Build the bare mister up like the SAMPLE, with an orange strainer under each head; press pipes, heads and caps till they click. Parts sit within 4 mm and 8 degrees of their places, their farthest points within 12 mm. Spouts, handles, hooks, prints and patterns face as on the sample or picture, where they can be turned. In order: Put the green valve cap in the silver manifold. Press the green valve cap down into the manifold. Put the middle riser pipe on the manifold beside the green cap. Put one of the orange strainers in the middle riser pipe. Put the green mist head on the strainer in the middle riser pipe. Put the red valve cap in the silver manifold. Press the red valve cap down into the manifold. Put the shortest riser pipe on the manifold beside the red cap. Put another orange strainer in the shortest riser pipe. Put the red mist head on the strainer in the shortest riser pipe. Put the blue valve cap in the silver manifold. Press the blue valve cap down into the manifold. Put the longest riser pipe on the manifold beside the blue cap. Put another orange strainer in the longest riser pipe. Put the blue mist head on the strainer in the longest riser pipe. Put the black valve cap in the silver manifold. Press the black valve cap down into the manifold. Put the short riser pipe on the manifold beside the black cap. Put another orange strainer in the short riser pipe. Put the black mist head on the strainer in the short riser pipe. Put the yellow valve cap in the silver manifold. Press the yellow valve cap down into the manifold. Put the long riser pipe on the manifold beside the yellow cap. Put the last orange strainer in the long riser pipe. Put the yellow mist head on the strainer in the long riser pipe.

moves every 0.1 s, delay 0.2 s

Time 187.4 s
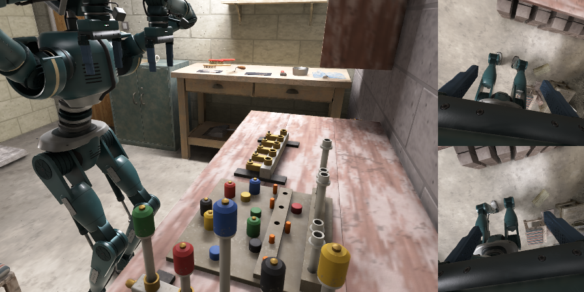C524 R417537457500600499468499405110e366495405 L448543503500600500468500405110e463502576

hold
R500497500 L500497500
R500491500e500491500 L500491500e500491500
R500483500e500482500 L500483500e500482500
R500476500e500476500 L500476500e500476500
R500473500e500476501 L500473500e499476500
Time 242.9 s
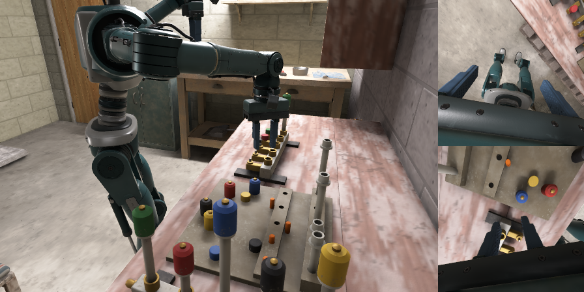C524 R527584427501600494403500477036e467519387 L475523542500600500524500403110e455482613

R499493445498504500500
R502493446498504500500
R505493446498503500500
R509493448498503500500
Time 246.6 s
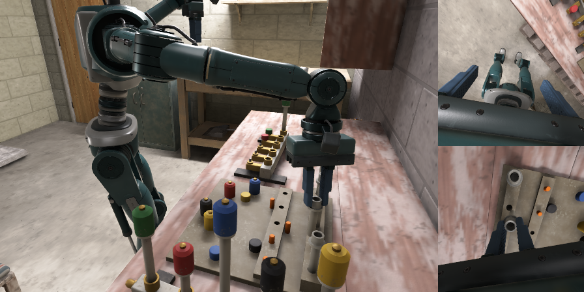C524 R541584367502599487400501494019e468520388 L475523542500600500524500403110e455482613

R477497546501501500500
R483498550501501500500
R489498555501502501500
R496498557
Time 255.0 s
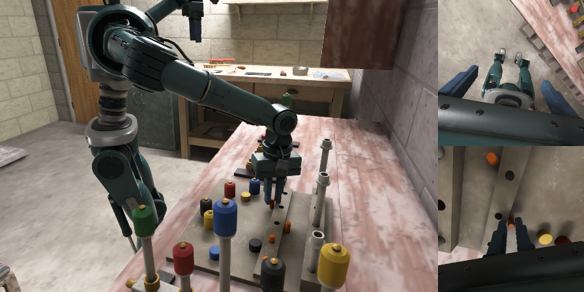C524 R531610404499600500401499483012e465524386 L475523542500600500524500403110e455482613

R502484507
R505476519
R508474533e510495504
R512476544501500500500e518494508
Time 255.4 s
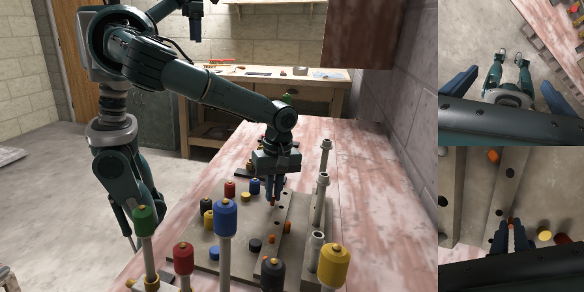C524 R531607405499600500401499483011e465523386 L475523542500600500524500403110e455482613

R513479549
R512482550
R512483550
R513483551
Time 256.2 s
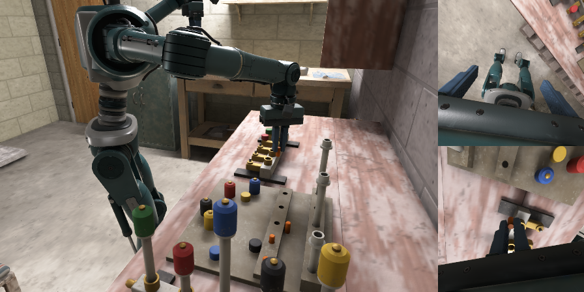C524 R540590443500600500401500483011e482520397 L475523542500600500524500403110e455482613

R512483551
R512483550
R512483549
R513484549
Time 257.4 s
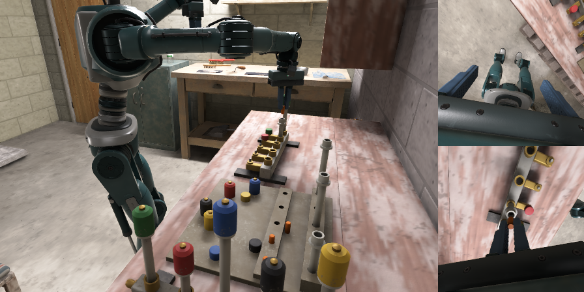C524 R553575494499600500401499483011e507516436 L475523542500600500524500403110e455482613

R499508500
R499515500
R499516499499500499500
R500512499
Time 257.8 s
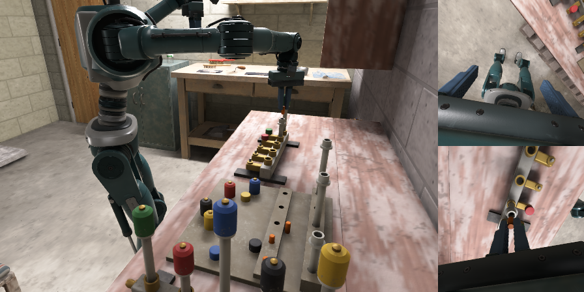C524 R553576494500600500401500483011e507516436 L475523542500600500524500403110e455482613

R500510500500500500500
R500510500
hold
hold
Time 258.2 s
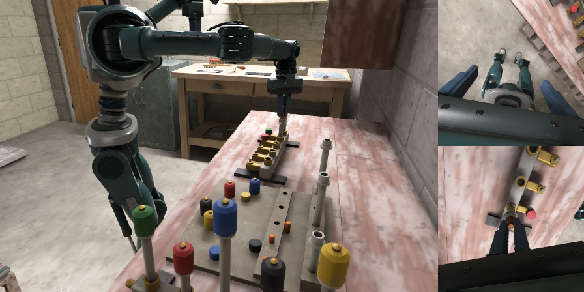C524 R553582494500600500401500483011e507519436 L475523542500600500524500403110e455482613

R500501500
hold
R500501500500500500513
hold
hold
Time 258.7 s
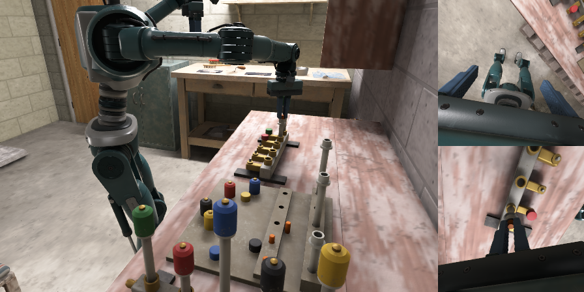C524 R553584494500600500401500483011e507520436 L475523542500600500524500403110e455482613

hold
R500498500
R499490499
R497482496
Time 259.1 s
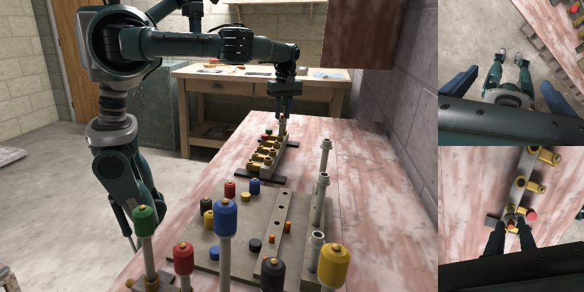C524 R553584494500600500401500483024e507520436 L475523542500600500524500403110e455482613

R491483485500499500500e494487482
R483490473500498500500
R476500463500497501500
R473506458500497501521
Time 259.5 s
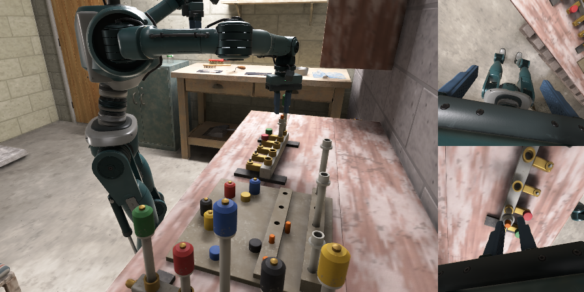C524 R550578490500600500402500482024e506517432 L475524542500600500524500403110e455482613

R471510456500497500500
R471512455500496500500
R471512456500496501500
R472512455500496501500
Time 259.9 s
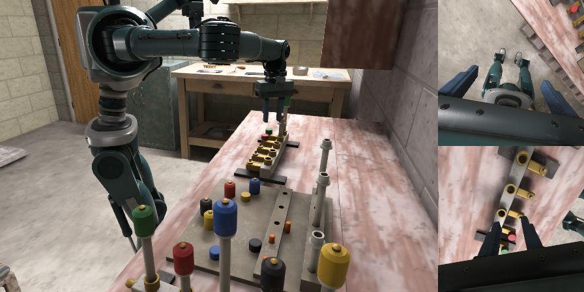C524 R539581473501600500403501478040e497516414 L475523542500600500524500403110e455482613

R472512456500496501500
R472513455500496500500
R472512456500496500500
R472512456499496500500
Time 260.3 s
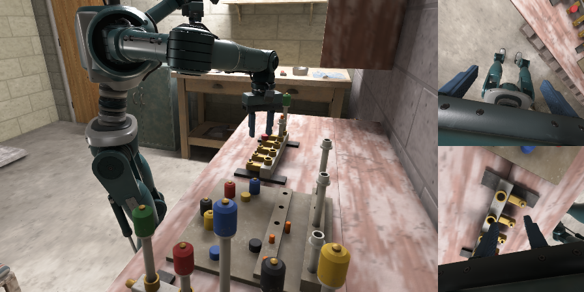C524 R527586454500600500404500472045e483519398 L475523542500600500524500403110e455482613

R472512455499497501500
R472512456500497501500
R472514456500497500500
R473515459500497500500
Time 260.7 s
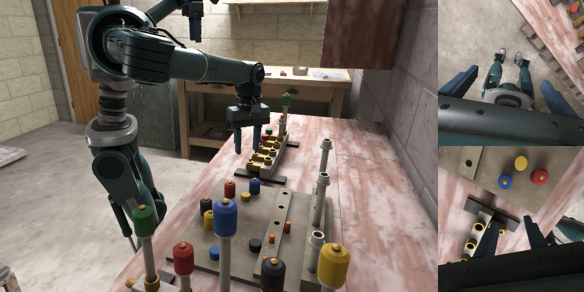C524 R515591435500600500406500467045e464520386 L475523542500600500524500403110e455482613

R479516467500497500500
R486516477
R493510488
R498503496499500500500
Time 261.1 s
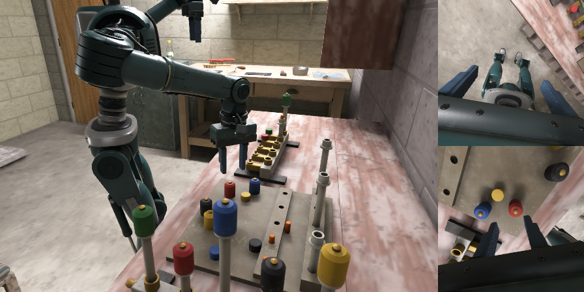C524 R505598420500600500407500463045e447520380 L475523542500600500524500403110e455482613

hold
R500500500
R500502500
R500513500
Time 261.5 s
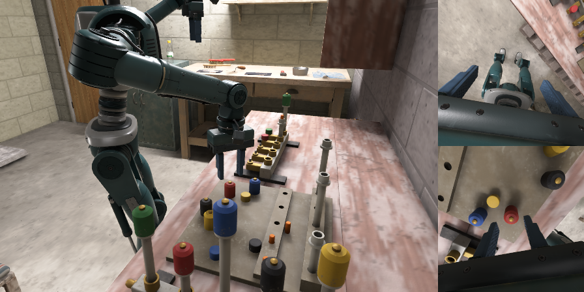C524 R504599418500600500407500463045e444520380 L475523542500600500524500403110e455482613

R499524501500500501500
R499528501
R500524500
R500514500
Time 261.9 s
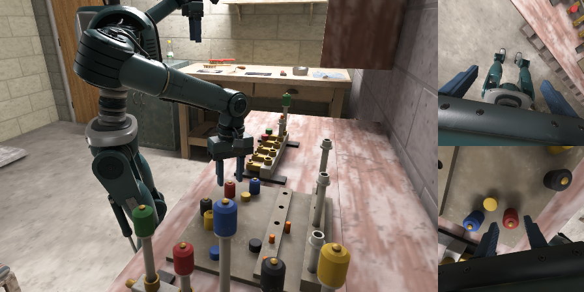C524 R504606418499600499407499463045e446520380 L475523542500600500524500403110e455482613

hold
hold
R499500500500500500460
R500500500500500500460
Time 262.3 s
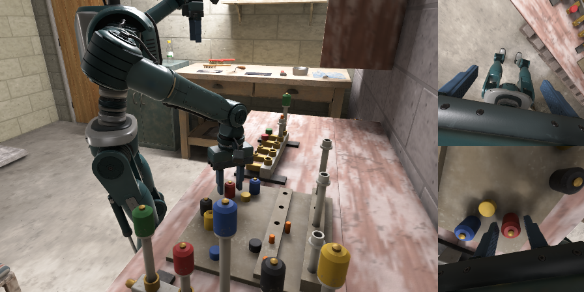C524 R504611418499600499407499463045e450521381 L475523542500600500524500403110e455482613

R500500500500500500460
R500500500500500500466
hold
hold
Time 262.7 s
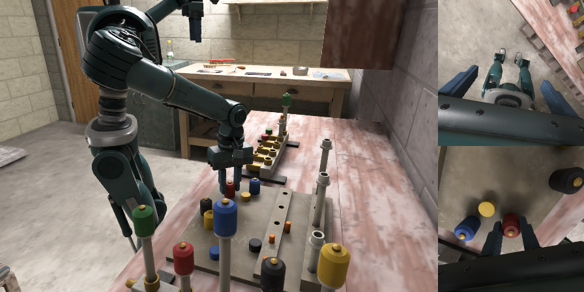C524 R504611418499600499407499463030e450521381 L475523542500600500524500403110e455482613

R500498501
R503489504
R507479510500501500500
R515474522500502500500
R522473533500503500500
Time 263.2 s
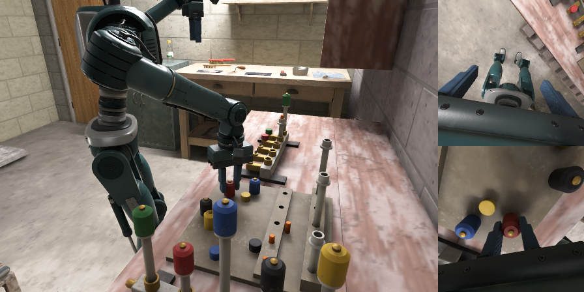C524 R504609419499600499407499463029e449521381 L475523542500600500524500403110e455482613

R526475539500503500500
R527478542500503500500e541498515
R527480542500503500500e543495519
R527481542500503500500e543494522
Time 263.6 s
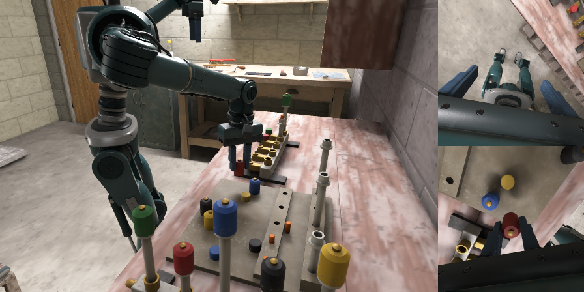C524 R512598431500600499406499466029e459521384 L475523542500600500524500403110e455482613

R527481542501504500500e540495525
R527480543501504500500e538494528
R527480542500504500500
R527480542500503499500
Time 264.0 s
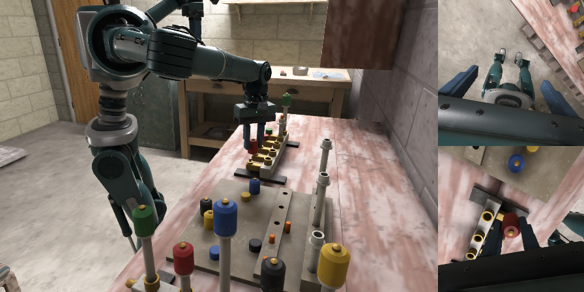C524 R524590448499600500404499471029e476519393 L475524542500600500524500403110e455482613

R527481542500503499500
R527480543501503500500
R527481542501503500500
R527481542500503499500
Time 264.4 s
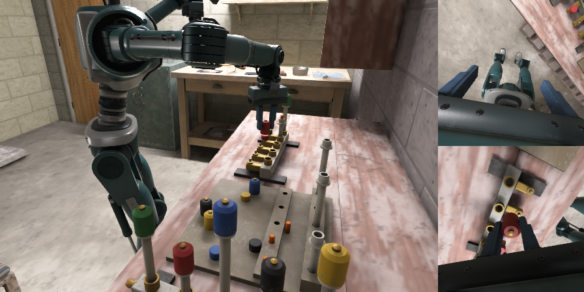C524 R535582466499600500403499476029e491517406 L475523542500600500524500403110e455482613

R527482542500503499500
R526485540500503500500
R522492533
R515499524500501499500
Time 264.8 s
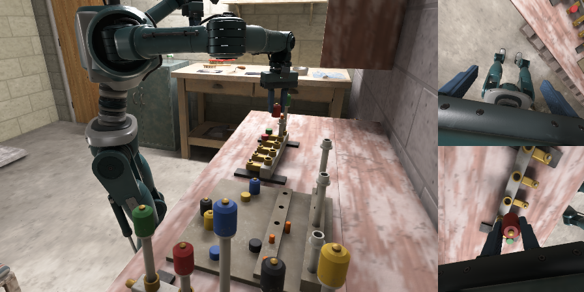C524 R546574484499600500402499480029e502514423 L475523542500600500524500403110e455482613

R508502512500501499500
hold
hold
hold
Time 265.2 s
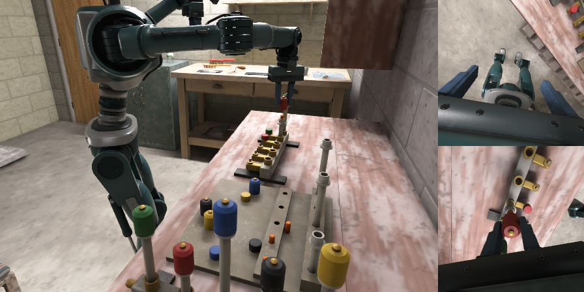C524 R553572494499600500402499482029e506514436 L475523542500600500524500403110e455482613

hold
R500512499e500501500
R500522499
R500524499
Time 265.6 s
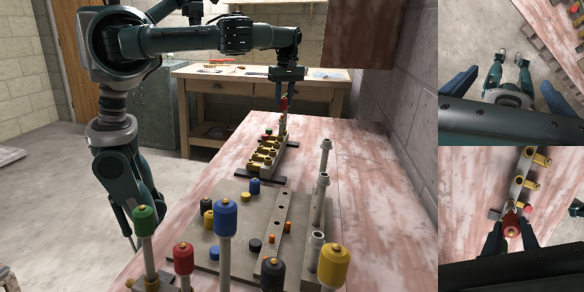C524 R553572494499600500402499483029e506514436 L475523542500600500524500403110e455482613

R500519500
R499515500
R499513500
R499514499
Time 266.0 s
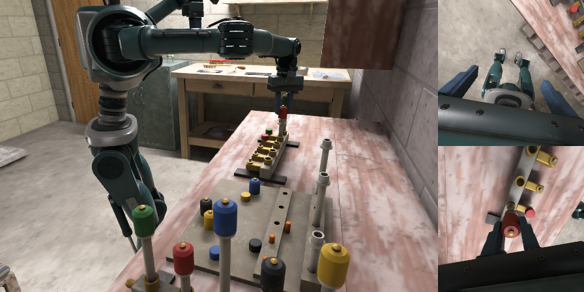C524 R553581494499600500402499483029e507517436 L475523542500600500524500403110e455482613

R499518498
R498522498
R497525497
R497525497
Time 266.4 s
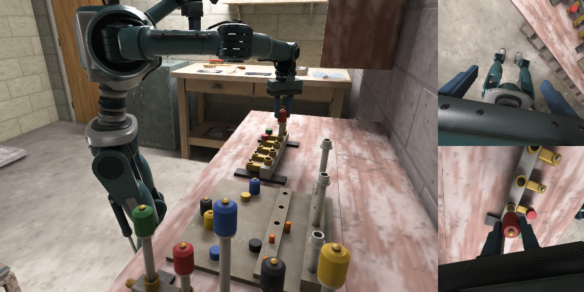C524 R553583494501600501402501483029e507518436 L475523542501600500524500403110e455482613

hold
hold
hold
R498509498
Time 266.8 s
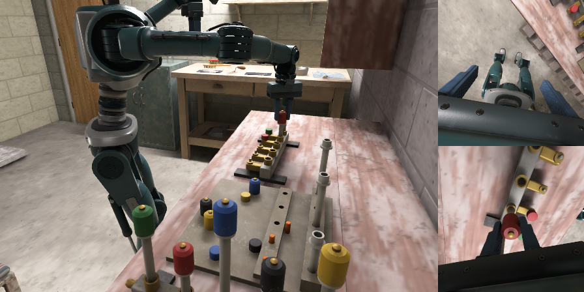C524 R553585494501600501402501483030e507519436 L475524542501600500524500403110e455482613

R499502499499500502513
R499501499
hold
R500498500
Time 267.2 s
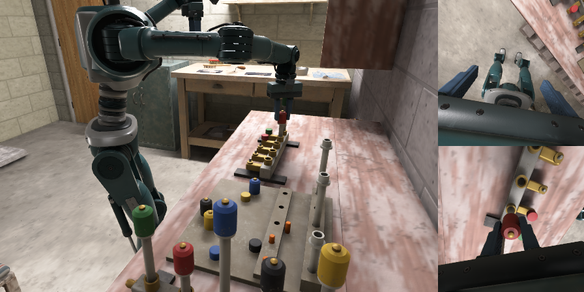C524 R553586494500600501401500483033e507519436 L475524542500600500524500403110e455483613

R500497500
R501486500
R500474499
R498471496
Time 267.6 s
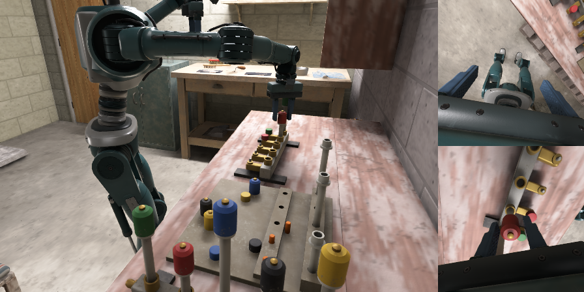C524 R553585494499600500402499483042e507519436 L475523542500600500524500403110e455482613

R495476489
R489487475
R483497461
R479505452
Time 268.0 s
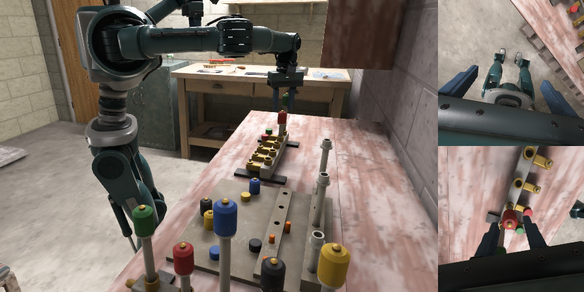C524 R552575492499600500402499483042e506515433 L475523542500600500524500403110e455482613

R478509451
R478512450
R478512451
R478512451e467503461
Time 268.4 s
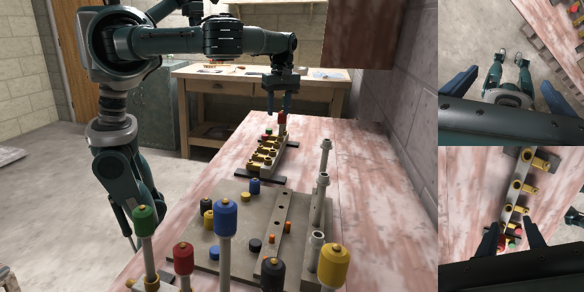C524 R544575474500600500401500483042e497515415 L475523541500600500524500403110e455482613

R478512450e465501465
R477513450
R478513450
R478511450500500500500
